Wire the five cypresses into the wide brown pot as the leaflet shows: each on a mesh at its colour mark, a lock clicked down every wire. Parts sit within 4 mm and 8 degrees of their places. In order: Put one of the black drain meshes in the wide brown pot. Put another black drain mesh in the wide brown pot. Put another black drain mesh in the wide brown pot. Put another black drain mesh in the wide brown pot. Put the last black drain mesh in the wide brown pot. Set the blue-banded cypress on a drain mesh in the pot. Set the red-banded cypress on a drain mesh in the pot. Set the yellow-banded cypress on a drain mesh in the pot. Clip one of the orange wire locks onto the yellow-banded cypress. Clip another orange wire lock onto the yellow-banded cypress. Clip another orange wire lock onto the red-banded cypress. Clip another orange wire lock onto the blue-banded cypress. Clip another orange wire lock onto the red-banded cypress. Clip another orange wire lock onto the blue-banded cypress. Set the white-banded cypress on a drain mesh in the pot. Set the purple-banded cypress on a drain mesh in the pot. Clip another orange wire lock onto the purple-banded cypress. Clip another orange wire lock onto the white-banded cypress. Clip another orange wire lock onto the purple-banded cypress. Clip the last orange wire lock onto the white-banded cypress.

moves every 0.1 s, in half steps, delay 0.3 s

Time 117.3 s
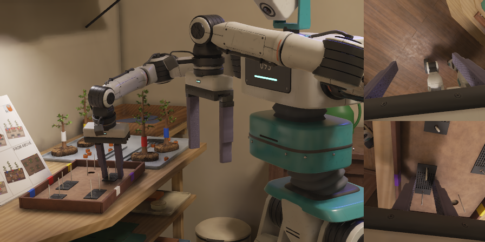C512 R446637696505597525402500522039e483560741 L515587570500600500454500589128e573533524

hold
R500500500500500500510
R500500500500500500508
hold
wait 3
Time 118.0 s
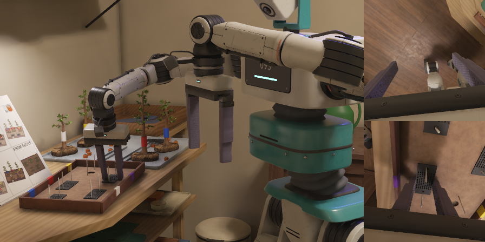C512 R446638696505597525402500521039e483560741 L515587570500600500454500589128e573533524

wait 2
R501472502
R499444507500500500505
R492430529497508499500
R488430556496516500500
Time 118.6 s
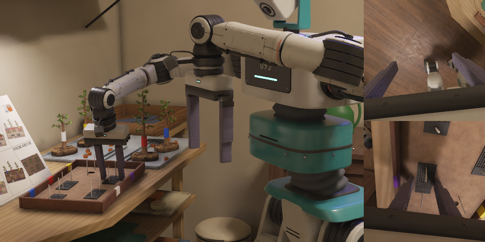C512 R446638696505597525402500521047e483560741 L515587570500600500454500589128e573533524

R485448575494526501500
R483472585492532502500
R482486592491534505500
R485492593492536506500
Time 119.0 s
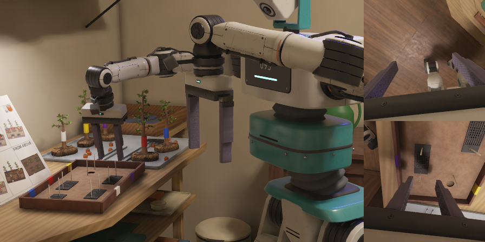C512 R444623705507597522405500530052e486556747 L515587570500600500454500589128e573533524

R490494593494536505500
R491496592494534505500
R494498593492534506500
R499498593493534508500
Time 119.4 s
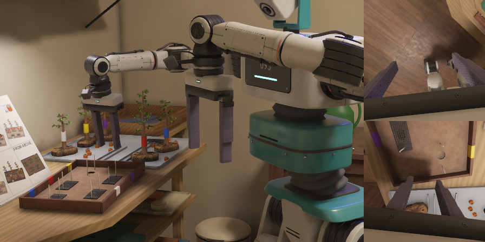C512 R440619725508599513416500554052e496553758 L515587570500600500454500589128e573533524

R503496593495534507500
R506496594495536507500
R510498594496536509500
R515496594496534509500
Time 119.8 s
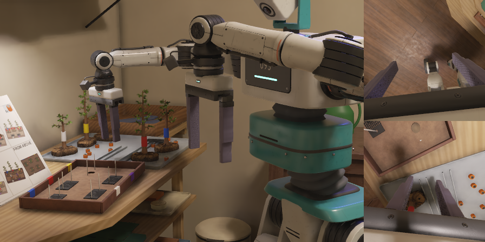C512 R440619746506600506433500575052e506551766 L515587570500600500454500589128e573533524

R519496594496534509500e546496524
R521498593498536510500e547498521
R524496591498536510500
R529496591498534510500
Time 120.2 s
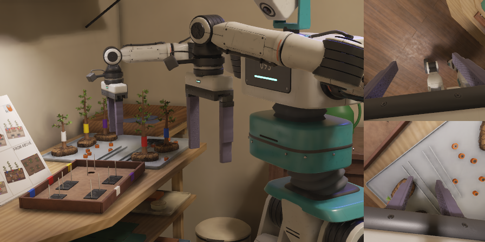C512 R442618767500600500456500590052e516549772 L515587570500600500454500589128e573533524

R533498591500534509500
R537498589500534509500
R541498587500534509500
R544498585501536511500
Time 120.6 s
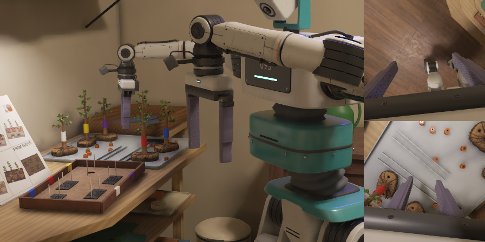C512 R448617788493600500482499598052e526548776 L515587570500600500454500589128e573533524

R549500585503534510500e545502508
R551506586502532508500e539506505
R549524578501522506500e527508504
R542538564502512504500e515510503
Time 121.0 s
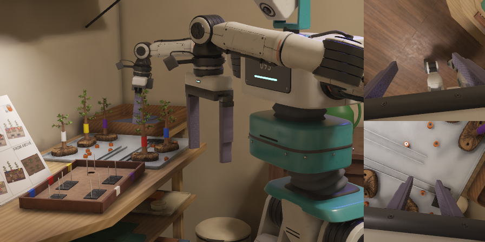C512 R458617807485599503510499600052e536547778 L515587570500600500454500589128e573534524

R524542537501506502500e507514501
R509538513
R501522502502500499500
hold
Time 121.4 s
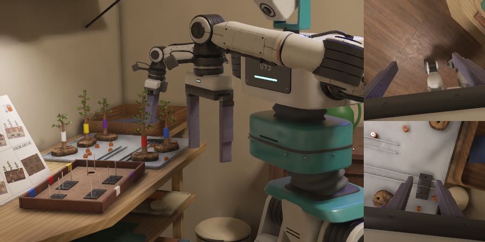C512 R467623823482598505524499597052e542549779 L515587570500600500454500589128e573534525

R500500500
hold
R500500500500498500500
R501500497499486498500
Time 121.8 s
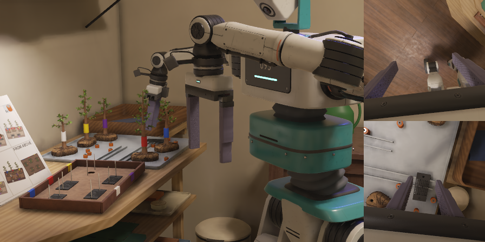C512 R468627824482598506525499597052e542550779 L515587570500600500454500589128e573534524

R504500495498474496500
R504500495500468496500
R505500497500466496500
R505498497500466496500
R504500498501466497500
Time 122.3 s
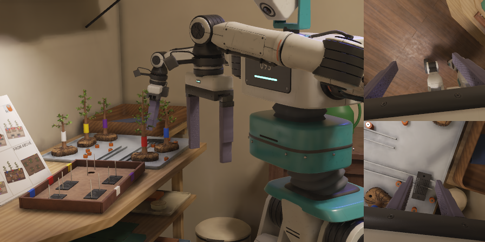C512 R468627823483598504514499599052e541551779 L515587570500600500454500589128e573533524

R504500498500466496500
R505500497500466496500
R504500495500466496500
R505500497501466497500
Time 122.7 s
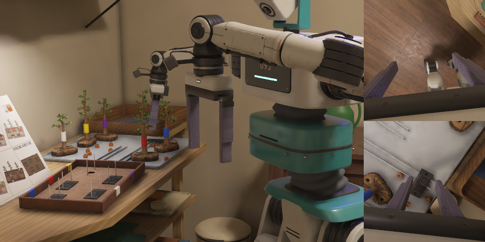C512 R469627823486599500488499599052e539551778 L515587570500600500454500589128e573533524

R504500500503466496500
R504500500503466496540
R504498498503468496540
R506498499502468495540
